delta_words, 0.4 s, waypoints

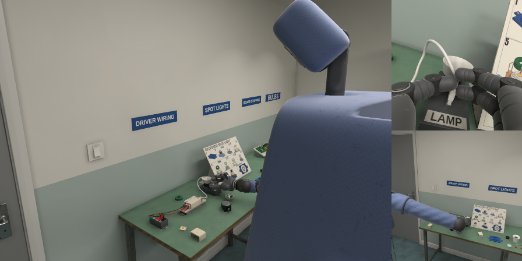R 91 708 1603, -73 17 67, 62 -25 74, 0, tips 0 -10 159, 15 6 161, -15 8 161. Base. Camera 1584, 0 22 98, 100 2 0

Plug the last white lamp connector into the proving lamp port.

R down 2 near 1 tipaway 0 open 1t500518487i500484490m500485490 B500500500
